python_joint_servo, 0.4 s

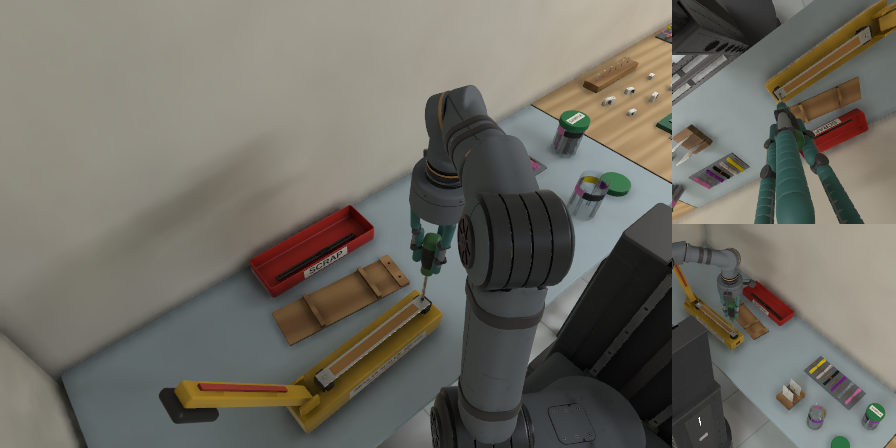R joints 31 94 10 97 -25 87 110, 17 -342 228, 1 -1 -100, 98 18 0, 31. Torso joints 703. Base. Camera 452 -4 924, -38 -54 -75, -80 60 -4
arm.servo_j([0.537, 1.637, 0.169, 1.697, -0.433, 1.514, 1.911])
arm.gripper.move(0.031)
torso.move(0.703)
base.move(0.000, 0.000, 0.000)

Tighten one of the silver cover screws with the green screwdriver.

arm.servo_j([0.518, 1.647, 0.183, 1.686, -0.433, 1.506, 2.815])
arm.gripper.move(0.020)
